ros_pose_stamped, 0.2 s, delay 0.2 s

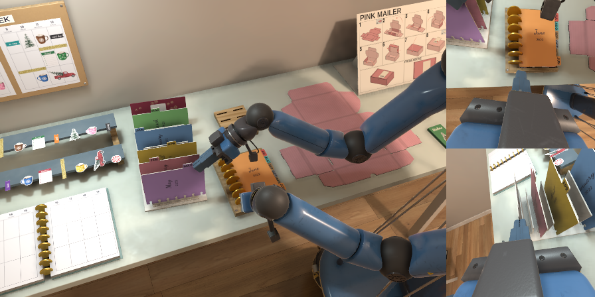R 717 -224 130, 76 22 -61, 11 -97 -21, 1. L 579 -112 106, 3 -57 -82, -100 -5 0, 0. Base. Camera 759 470 1035, -10 -64 -77, -99 12 3
right_pose: {position: {x: 0.7171, y: -0.2242, z: 0.1301}, orientation: {x: -0.896, y: -0.007, z: -0.428, w: 0.120}}
right_gripper: {position: 0.0006}
left_pose: {position: {x: 0.5787, y: -0.1125, z: 0.1059}, orientation: {x: 0.692, y: -0.658, z: 0.214, w: 0.205}}
left_gripper: {position: 0.0000}
base: {forward: 0.0000, left: 0.0000, turn_left: 0.000}

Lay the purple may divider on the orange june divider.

right_pose: {position: {x: 0.6972, y: -0.2385, z: 0.1905}, orientation: {x: -0.896, y: -0.007, z: -0.427, w: 0.120}}
right_gripper: {position: 0.0000}
left_pose: {position: {x: 0.5784, y: -0.1124, z: 0.1061}, orientation: {x: 0.692, y: -0.658, z: 0.215, w: 0.205}}
left_gripper: {position: 0.0001}
base: {forward: -0.0002, left: 0.0000, turn_left: 0.000}
